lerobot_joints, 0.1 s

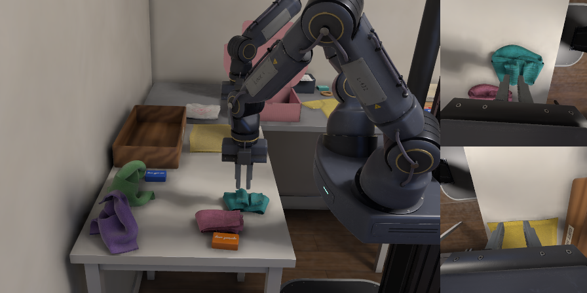R joints 11 21 18 115 -34 53 -61, 399 -211 910, 0 0 -100, 100 -1 0, 36. L joints -15 42 11 110 -37 45 -41, 397 58 840, -3 0 -100, -100 8 3, 15. Torso joints 481. Base. Camera 489 971 1371, -3 -91 -42, -100 2 3
{"right_j1.pos": 10.7, "right_j2.pos": 20.8, "right_j3.pos": 18.1, "right_j4.pos": 114.6, "right_j5.pos": -33.8, "right_j6.pos": 52.8, "right_j7.pos": -60.6, "right_grip.pos": 33, "left_j1.pos": -14.7, "left_j2.pos": 41.6, "left_j3.pos": 10.7, "left_j4.pos": 110.5, "left_j5.pos": -36.7, "left_j6.pos": 44.7, "left_j7.pos": -41.0, "left_grip.pos": 13, "t1.pos": 481.3, "forward.pos": 0.0, "left.pos": 0.0, "turn_left.pos": 0.0}

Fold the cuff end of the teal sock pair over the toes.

{"right_j1.pos": 10.7, "right_j2.pos": 20.8, "right_j3.pos": 18.1, "right_j4.pos": 114.6, "right_j5.pos": -33.8, "right_j6.pos": 52.8, "right_j7.pos": -60.6, "right_grip.pos": 33, "left_j1.pos": -15.2, "left_j2.pos": 42.6, "left_j3.pos": 9.5, "left_j4.pos": 108.9, "left_j5.pos": -37.5, "left_j6.pos": 43.6, "left_j7.pos": -39.2, "left_grip.pos": 11, "t1.pos": 481.3, "forward.pos": -0.2, "left.pos": -0.2, "turn_left.pos": 0.0}
